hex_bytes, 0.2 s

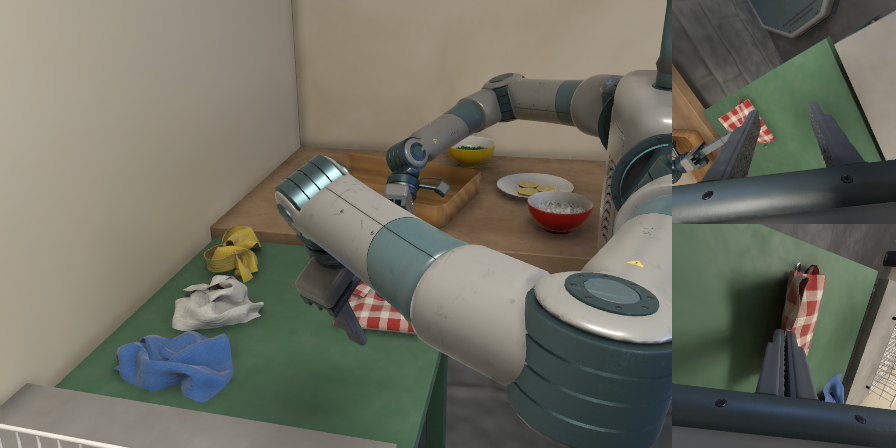R 83 632 1223, -20 71 -68, -19 -70 -68, 2. L 27 471 793, 22 84 49, -56 52 -64, 60. Base. Camera 694, -2 39 92, 100 4 0

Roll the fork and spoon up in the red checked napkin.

7FC6FF85F76880C80AFF1800800800800800800873800800800
